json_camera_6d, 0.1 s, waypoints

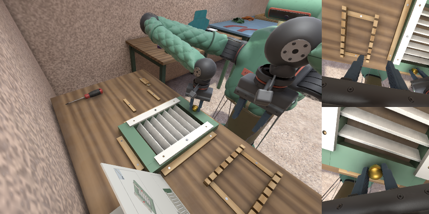R 168 5 719, -3 75 67, -93 -26 25, 29. L 239 38 409, -3 74 67, -61 -54 58, 51. Camera 532, 3 -75 -67
{"right": {"position": [0.168, 0.005, 0.719], "rotation": [-0.360, 0.613, -0.703, -0.932, -0.261, 0.250], "gripper": 0.029}, "left": {"position": [0.239, 0.038, 0.409], "rotation": [-0.792, 0.392, -0.469, -0.610, -0.544, 0.576], "gripper": 0.051}}

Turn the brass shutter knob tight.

{"right": {"position": [0.168, 0.005, 0.719], "rotation": [-0.393, 0.605, -0.693, -0.919, -0.283, 0.275], "gripper": 0.001}, "left": {"position": [0.240, 0.038, 0.409], "rotation": [-0.792, 0.388, -0.472, -0.610, -0.553, 0.567], "gripper": 0.051}}
